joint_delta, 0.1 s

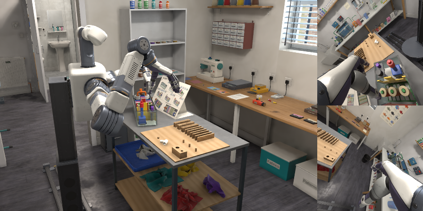R joints 132 96 -75 123 -79 107 -151, 319 -421 526, 0 0 -100, 100 0 0, 96, tips 15 -12 123, 21 106 124, 4 106 125, -13 107 122, -28 104 102. L joints 51 55 -19 56 89 -109 -88, 527 509 255, 0 0 -100, -15 99 0, 64, tips 15 7 125, 15 -100 125, 7 -43 74, -10 -40 66, -21 -39 59. Torso joints 833. Base. Camera -79 -1549 869, 30 90 -33, 95 -32 -1

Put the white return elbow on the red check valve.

R501499501502501501503500t500500500 L500501500499500499498499t500500500i500500500m500500500r500500500l500500500 B510444520
